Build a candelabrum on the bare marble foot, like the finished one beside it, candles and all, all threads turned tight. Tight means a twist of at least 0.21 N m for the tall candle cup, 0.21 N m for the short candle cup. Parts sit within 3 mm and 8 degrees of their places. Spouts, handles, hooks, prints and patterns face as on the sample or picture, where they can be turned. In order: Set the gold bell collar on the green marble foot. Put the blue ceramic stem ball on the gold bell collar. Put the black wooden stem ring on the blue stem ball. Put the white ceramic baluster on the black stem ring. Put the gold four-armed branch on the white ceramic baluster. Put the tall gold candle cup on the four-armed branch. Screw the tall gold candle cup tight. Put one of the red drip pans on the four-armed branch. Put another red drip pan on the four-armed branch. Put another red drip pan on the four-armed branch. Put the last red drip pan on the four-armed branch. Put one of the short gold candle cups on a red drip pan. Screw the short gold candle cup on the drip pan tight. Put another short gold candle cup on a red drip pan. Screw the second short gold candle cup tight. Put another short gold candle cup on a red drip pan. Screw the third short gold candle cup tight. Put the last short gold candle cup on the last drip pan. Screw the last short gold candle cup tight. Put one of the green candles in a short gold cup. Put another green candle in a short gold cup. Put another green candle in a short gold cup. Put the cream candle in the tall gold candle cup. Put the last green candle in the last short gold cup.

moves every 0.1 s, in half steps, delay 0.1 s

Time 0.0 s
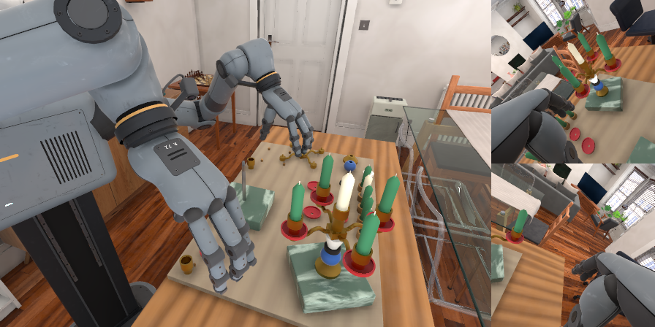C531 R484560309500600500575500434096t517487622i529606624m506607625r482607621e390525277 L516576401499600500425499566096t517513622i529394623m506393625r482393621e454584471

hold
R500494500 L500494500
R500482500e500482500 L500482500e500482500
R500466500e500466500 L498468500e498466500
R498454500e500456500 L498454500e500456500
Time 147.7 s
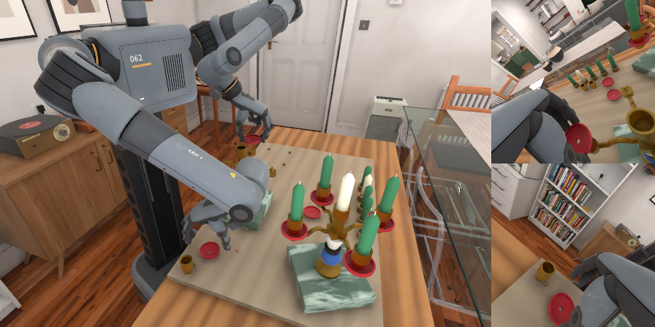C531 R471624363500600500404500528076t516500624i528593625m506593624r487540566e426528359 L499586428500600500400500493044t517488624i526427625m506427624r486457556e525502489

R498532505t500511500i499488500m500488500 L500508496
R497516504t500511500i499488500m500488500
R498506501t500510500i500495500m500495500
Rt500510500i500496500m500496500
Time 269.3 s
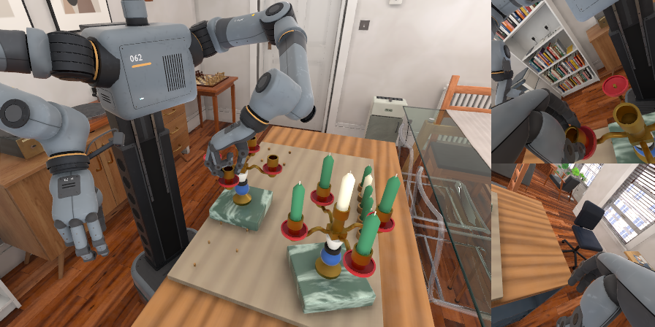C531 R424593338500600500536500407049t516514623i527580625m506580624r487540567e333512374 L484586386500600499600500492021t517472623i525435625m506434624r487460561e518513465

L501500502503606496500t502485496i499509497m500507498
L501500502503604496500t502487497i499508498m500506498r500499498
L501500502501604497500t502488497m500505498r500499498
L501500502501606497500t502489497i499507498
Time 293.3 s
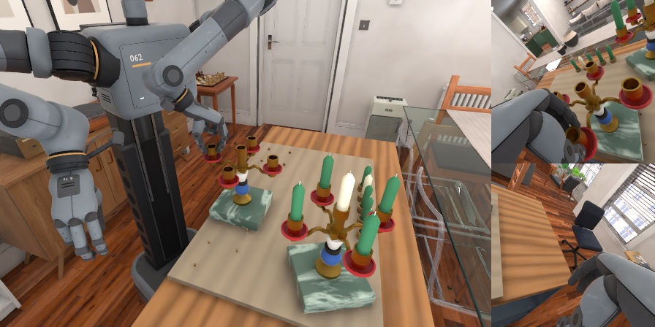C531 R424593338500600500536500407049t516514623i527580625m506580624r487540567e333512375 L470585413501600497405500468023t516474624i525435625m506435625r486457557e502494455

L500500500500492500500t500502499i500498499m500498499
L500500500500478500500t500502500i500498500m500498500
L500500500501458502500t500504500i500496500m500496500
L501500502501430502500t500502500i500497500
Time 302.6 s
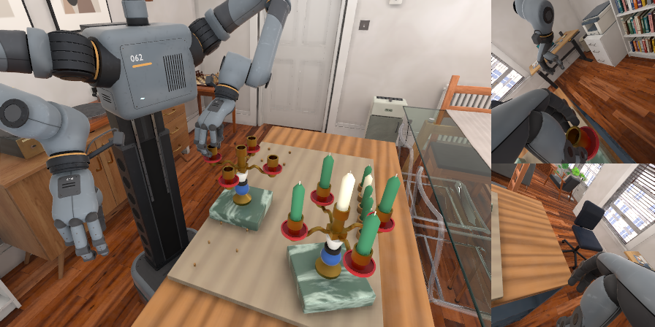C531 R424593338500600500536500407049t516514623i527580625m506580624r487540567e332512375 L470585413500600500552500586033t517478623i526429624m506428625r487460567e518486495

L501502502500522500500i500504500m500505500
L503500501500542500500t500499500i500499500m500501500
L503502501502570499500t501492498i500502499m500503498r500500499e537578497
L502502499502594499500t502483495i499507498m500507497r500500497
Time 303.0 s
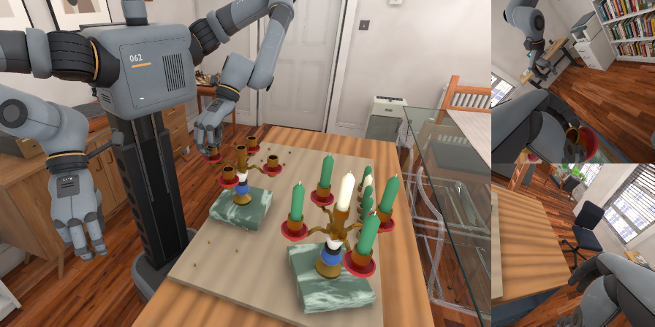C531 R424593338500600500536500407049t516514623i527580625m506580624r487540567e332512375 L470585413500600500566500576026t517475624i525433624m506433625r487460567e522494497

L499500498500604500500t503474491i499512497m500512495
L498500501500606500500t502475491i499513496m500512495r500500497
L498500501502608499500t501475491i499513496m500512495r500500497
L496500502502608499500r500500497e475512407
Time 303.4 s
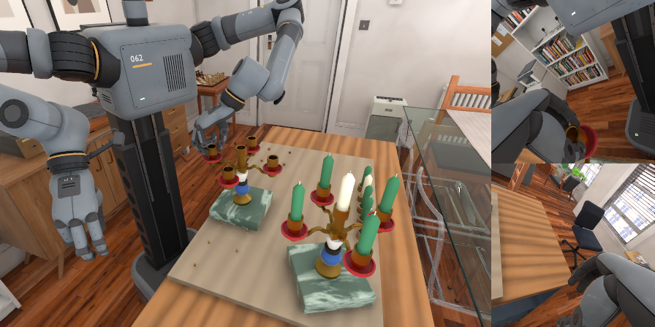C531 R424593338500600500536500407049t516514623i527580625m506580624r487540567e332513375 L470586413500600499599500511021t518471623i525433624m506435624r487460564e526508488

L496500502501608497500t501476492m500512496r500500497
L496500502501608497500t502477492i499512497m500511496r500500497
L497500504501608497500t501478493i499511497m500510496
L499500503500608496500t501480494i499509498m500509497r500499498
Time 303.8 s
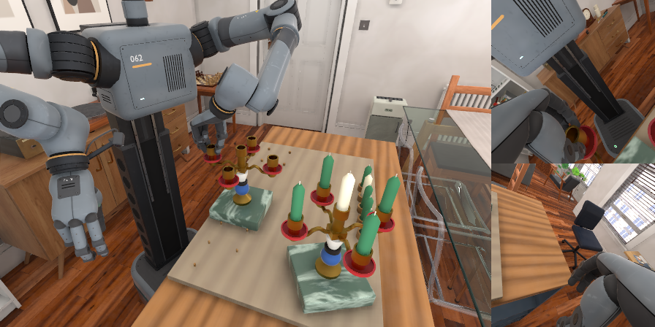C531 R424593338500600500536500407049t516514623i527580625m506580624r487540567e332513375 L470586413499600500576501435021t517472623i525434624m506435624r487460560e520511469

L499500503500608496500t501482494i499508498m500508497r500499498
L499500503500608496500t501483495m500507497e452476450
L499500503500608496500t500485496i500507499m500506498r500499499
L499500503500608496500
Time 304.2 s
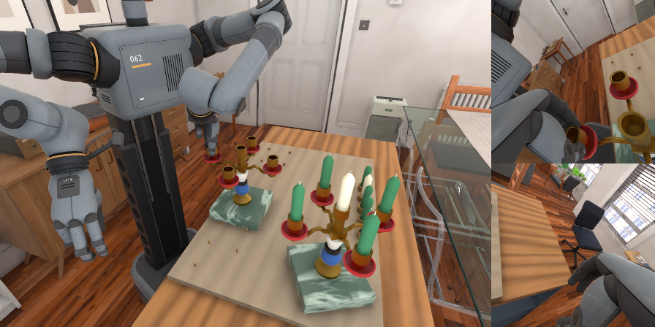C531 R424594338500600500536500407049t516514623i527580625m506580624r487540567e332513375 L470586413498600500505500400021t517472623i525434624m506435624r487459557e511508456

L499500503500608496500r500499499
L501500502500608496500t500486496
L500500500498608496500t500487496i500506498m500505498e482456505
L498500501499600498500t499488497
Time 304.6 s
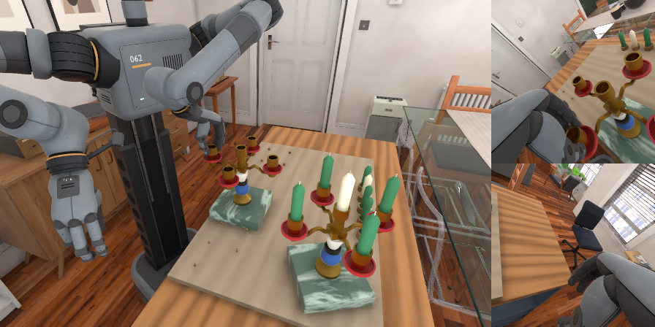C531 R424593338500600500536500407049t516514623i527580625m506580624r487540567e332513375 L470586413499600501431500427022t517472623i525434625m506435624r486458556e505502452

L501500502499562498500
L501500502499522498500t500486497i499508498m500507498
Lt500484496
Lt500483495m500507497
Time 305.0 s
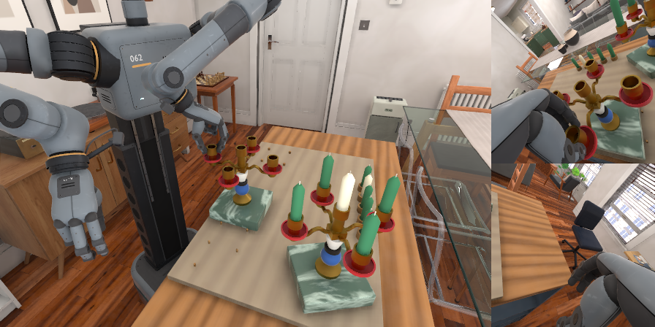C531 R424593338500600500536500407049t516514623i527580625m506580624r487540567e332512375 L470586413500600500406500467022t517472623i525433624m506435624r486458556e504497454

Lt500484495m500507497
Lt500486496
L503500501t500487496m500506498
L504500503i500507498
hold
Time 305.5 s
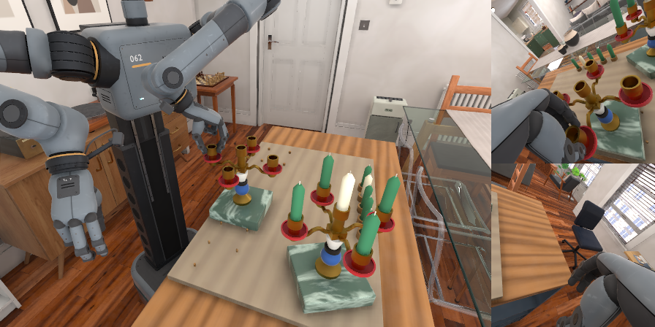C531 R424593338500600500536500407049t516514623i527580625m506580624r487540567e332512375 L470586413500600500406500467022t517472623i525434624m506435624r486458556e504497454

hold
Lt500489498i500505499m500504499
L501498502t500496500i500502500m500501500
Lt500501500i500499500m500499500
L501500502500494500500t500501500i500499500m500499500
L501500502500478500500t500502500i500498500m500498500
L501500502500458500500t500502500i500497500m500497500
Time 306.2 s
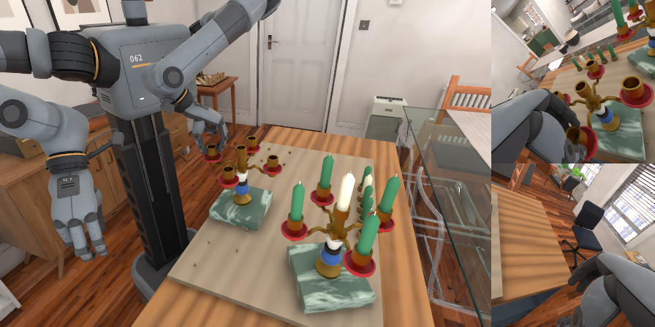C531 R424593338500600500536500407049t516514623i527580625m506580624r487540567e332512375 L470586413500600500406500465025t517475624i525433625m506434624r486458556e504497454

L501500502498430501500t500502500m500497500
L503500501498406501500t500502499
L502500499499394503500
L502502499499394503500m500498500r500501504e522530509
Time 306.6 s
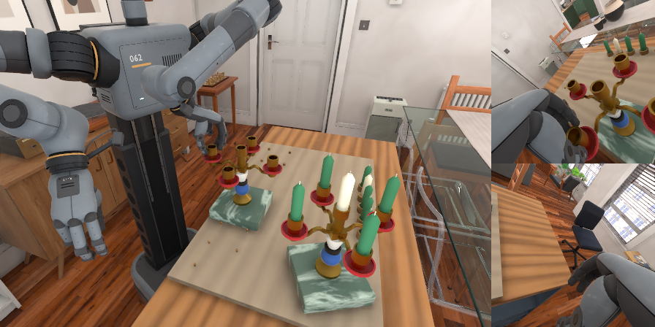C531 R424593338500600500536500407049t516514623i527580625m506580624r487540567e332512375 L470585414501600499435500424030t517477624i526430625m506431624r486458556e505502452

L503502501499394503500i500499500r500501505
L502500504498394501500t500500501r500502506
L501498502500394500500r500501506
L501500502499394503500r500501505
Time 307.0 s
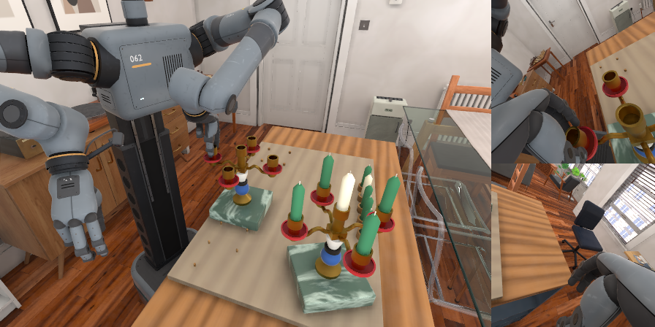C531 R424593338500600500536500407049t516514623i527580625m506580624r487540567e332513375 L470586414500600499510499401032t517478623i526429625m506429624r487459561e511508456

L501500502499394503500e547508566
L501500502498394501500r500500502
L499500503498394501500
L498500501496394502500
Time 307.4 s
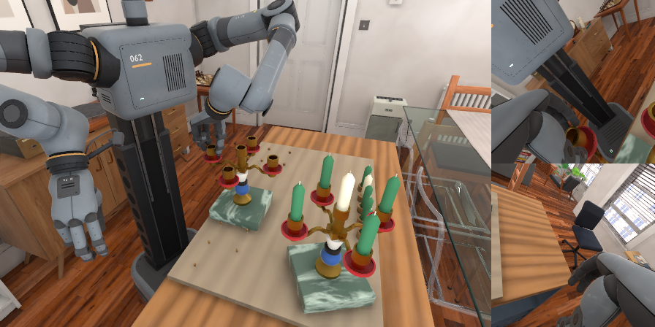C531 R424593338500600500536500407049t516514623i527580625m506580624r487540567e332512375 L470586414501600500579500439033t517478624i526429625m506429624r487460566e521510469

L498500501496394502500e526482590
L500498500498394501500
L500498500498394501500
L498498501496396502500
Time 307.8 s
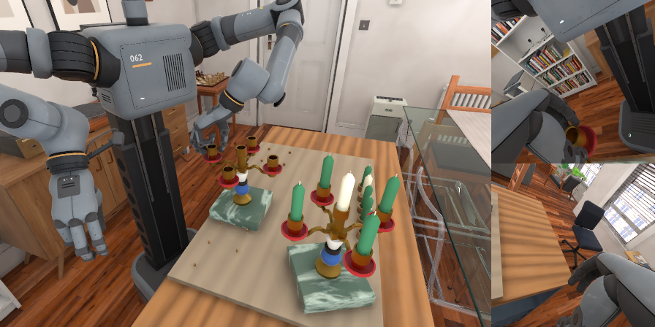C531 R424593338500600500536500407049t516514623i527580625m506580624r487540567e332512375 L470586413501600501599499515033t517478624i526429625m506429624r487460566e526507488

L496498500496402500500
L496498500498410501500
L497498499498436501500
L499498498498470501500
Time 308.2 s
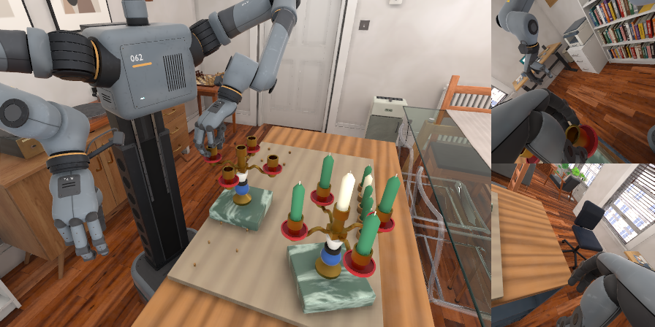C531 R424593338500600500536500407049t516514623i527580625m506580624r487540567e332512375 L470586413500600500562499578033t517478624i526429625m506429624r487460566e522493497

hold
hold
Lt500498500
L499500503500504500500t500494500i500505500m500505500
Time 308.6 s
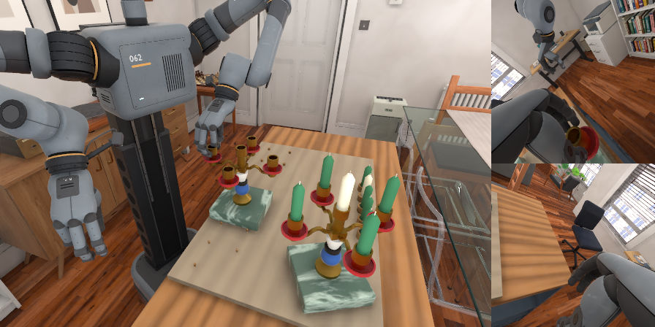C531 R424593338500600500536500407049t516514623i527580625m506580624r487540567e332512375 L470585413500600500551500586033t517478624i526429625m506429624r487460566e519487496

L496502502500508500500
L497502499500522500500i500505500m500505500
L500500500502542499500t501495498i500501499m500501499
L503502501502570499500t502484495i500505498m500505497r500500498
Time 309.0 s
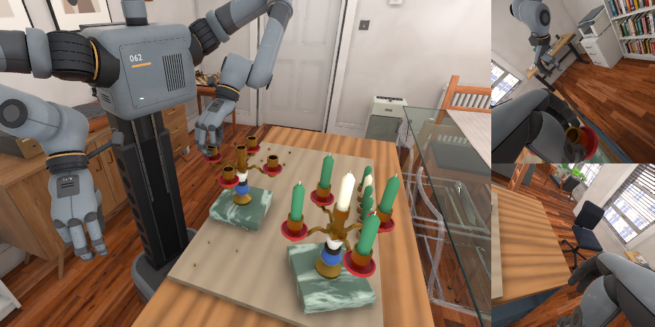C531 R424593338500600500536500407049t516514623i527580625m506580624r487540567e332512375 L470586413500600500558500581025t516475624i525433625m506433625r487460566e521491497

L503502501502594499500t502476492i499510497m500509496r500500497e527578470
L500500500500604500500t502477492i499512497m500510496
L497500499500606500500t502477492i499513496m500512496r500500497
L497500499502608499500t502476491i499514496r500500497
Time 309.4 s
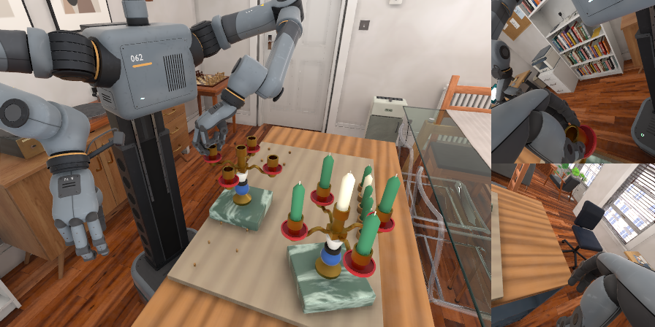C531 R424593338500600500536500407049t516514623i527580625m506580624r487540567e332512375 L470586414500600500595500531021t517470623i525433624m506434624r487460564e527507492

L498500501501608497500t502476492i499513497e476512409
L498500501501608497500t501477492i499511497m500510496r500500497
L498500501501608497500t501479493i499510497m500509496
L499500503501606497500t501482494i499509497m500508497r500499497
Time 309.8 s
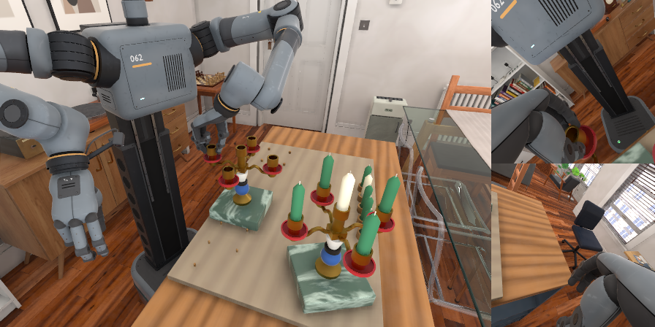C531 R424593338500600500536500407049t516514623i527580625m506580624r487540567e332512375 L470586413499600500587500452020t517471623i525434624m506434624r487460561e523512473

L497500504501608497500t501484496i499507498m500506498
L499500503500608496500t501486496i500506498r500499498e450480438
L499500503500608496500m500505498r500499498
L499500503500608496500t501486496r500499499
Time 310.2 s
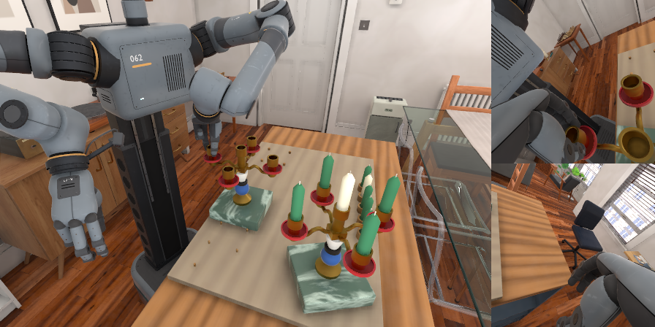C531 R424593338500600500536500407049t516514623i527580625m506580624r487540567e332512375 L470586413499600500525500403021t516472623i525434624m506434624r487459558e513510458

L499500503500608496500i500506499r500499499
L499500503500608496500t500484495i500507498m500506498
L499500503501608497500t501483495i499508498e474460493
L501500502501608497500m500507498
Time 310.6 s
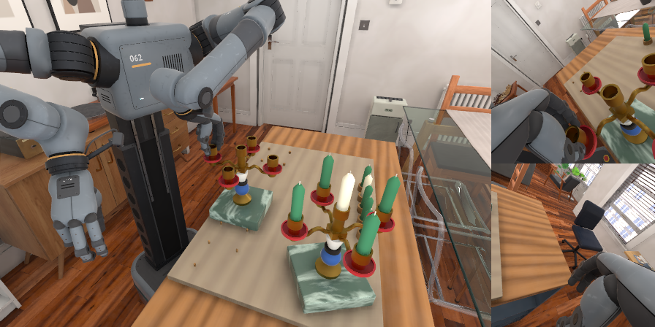C531 R424594338500600500536500407049t516514623i527580625m506580624r487540567e332512375 L470586413499600500447500415021t517472623i525434624m506434624r486457556e506505452

L501500502498600496500t500483495
L501500502498562496500
L501500502499524498500
hold
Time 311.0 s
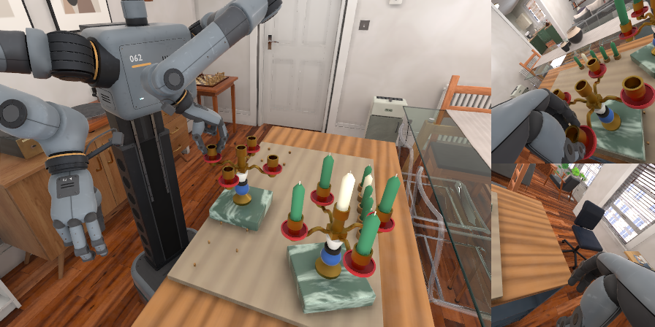C531 R424593338500600500536500407049t516514623i527580625m506580624r487540567e332512375 L470586413500600500406500466021t517471623i525434624m506434624r486457556e504498454

hold
L501498502t500488497i500506499m500505498
L501498502500498500500t500496499i500502499m500502499
Lt500501500i500499500m500499500
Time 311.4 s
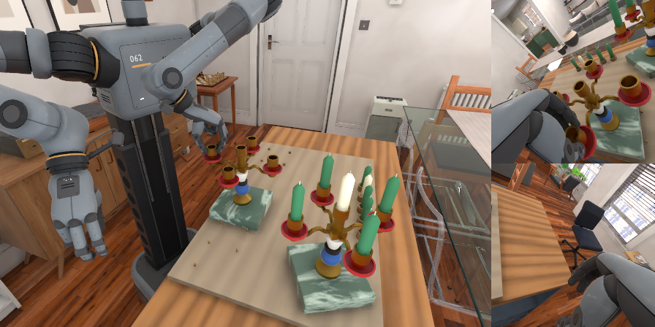C531 R424593338500600500536500407049t516514623i527580625m506580624r487540567e332512375 L470586413500600500405500468021t516471623i525434624m506434624r486457556e504498454

L501498502500494500500t500501500i500499500m500499500
L501498502500478500500t500501500i500498500m500498500
L501500502500458500500t500502500i500497500m500498500
L501500502498430501500t500502500i500497500m500497500e496516488
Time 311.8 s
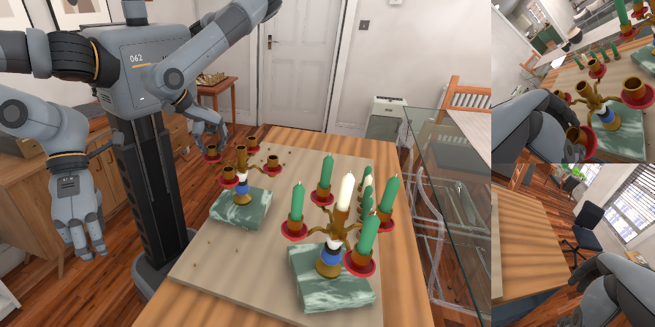C531 R424593338500600500536500407049t516514623i527580625m506580624r487540567e332512375 L470586413500600500408500460025t516474623i525432624m506432624r486457556e504498454

L503500501498406501500t500502500e494506492
L503502501500396500500i500501500
L503500501498394501500i500501500
L504500503498392501500t501501500r500501503e532524519
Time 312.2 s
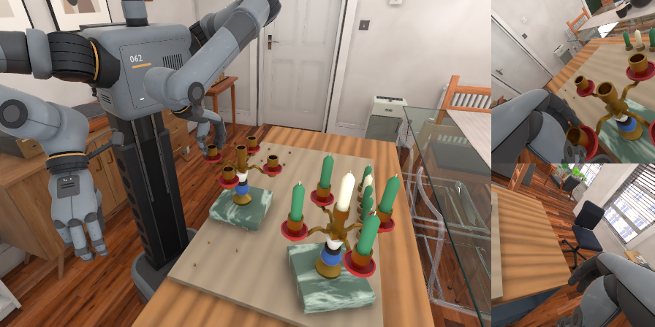C531 R424593338500600500536500407049t516514623i527580625m506580624r487540567e332513375 L470586413500600500451500413030t516476623i526429624m506430624r486457556e504502452

L504500503499394503500i500499500r500501505
L501500502499394503500t500502500m500499500r500501505
L501500502498394501500t500501500r500501505
L501500502498394501500i500499500r500501505
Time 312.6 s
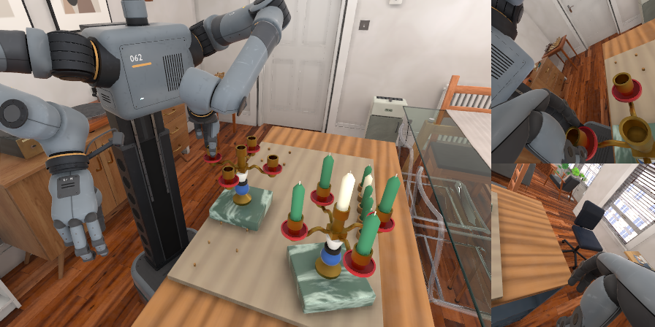C531 R424593338500600500536500407049t516514623i527580625m506580624r487540567e332512375 L470586413500600500530500404031t517477623i526430624m506429624r487459561e512507458

L501500502498394501500r500501504
L499500503498394501500
L499500503496394502500r500500502
L498500501496394502500
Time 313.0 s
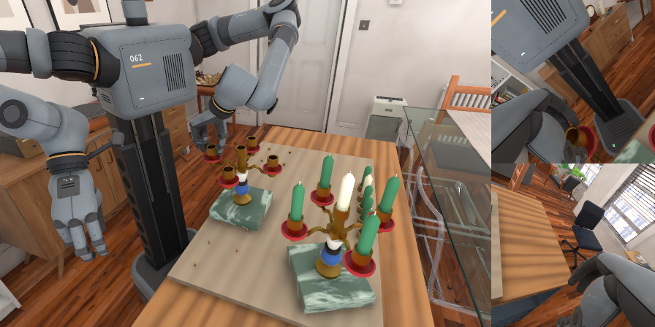C531 R424593338500600500536500407049t516514623i527580625m506580624r487540567e332512375 L470586413501600501589499455032t517478623i526429624m506429624r487460565e522508473

L500500500496392502500
L500498500496394502500
L498498501498396501500
L497498499498400501500
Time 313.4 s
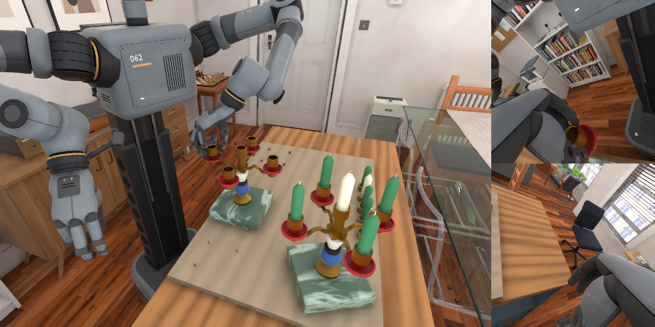C531 R424593338500600500536500407049t516514623i527580625m506580624r487540567e332512375 L470586413501600501594499534033t517478623i526429624m506429624r487460567e526504492

L496498500496406502500
L497498499496436502500
L497498499498474501500
L500500500
